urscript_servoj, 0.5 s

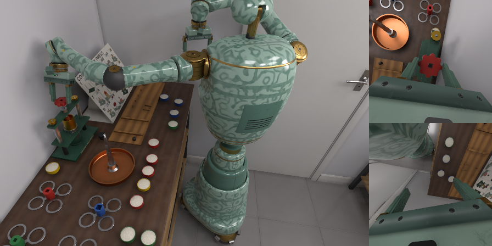R joints 132 -17 -85 87 -88 105 -109, 236 159 374, 0 -1 -100, 0 100 -1, 110. L joints 95 103 -80 64 116 -138 -19, 135 792 266, -36 17 -92, 44 90 -1, 58. Torso joints 380. Base. Camera -792 538 892, 71 -23 -67, -28 -96 4
servoj([2.2962, -0.2901, -1.4804, 1.5225, -1.5314, 1.8329, -1.8999]) # right
rq_move(0) # right
servoj([1.6522, 1.7994, -1.3962, 1.1159, 2.0253, -2.4120, -0.3229]) # left
rq_move(120) # left
set_torso([0.380])
set_base([0.000, 0.000, 0.0000])

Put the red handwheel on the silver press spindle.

servoj([2.3043, -0.2900, -1.4759, 1.5177, -1.5289, 1.8402, -1.9051]) # right
servoj([1.6708, 1.8052, -1.4524, 1.1129, 1.9865, -2.3368, -0.3675]) # left
rq_move(143) # left
set_torso([0.377])
set_base([0.000, 0.000, 0.0001])
